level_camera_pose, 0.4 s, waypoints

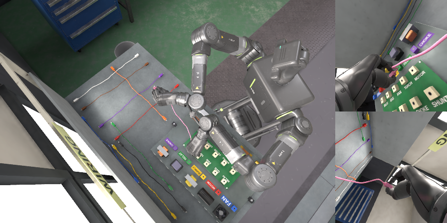R -65 870 420, -52 30 80, -84 0 -55, 1, tips 17 35 124, 16 58 125, 7 45 63, -10 43 56, -22 42 51. L 134 1066 150, 22 93 -28, 78 0 62, 1, tips 15 -36 124, 17 -58 125, 6 -45 63, -10 -43 56, -22 -42 51. Base. Camera 1169, -1 94 33, 100 1 0
R484718355448530580416500445001t500500500i500500500m500500500r500500500l500500500 L534767288522593472578500562001t500500500i500500500m500500500r500500500l500500500 B500500500

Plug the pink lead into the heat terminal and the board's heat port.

R483718356440517579420500440000t501514495i502484493 L537767285524592469580500560001t502484494i502516494l501501501
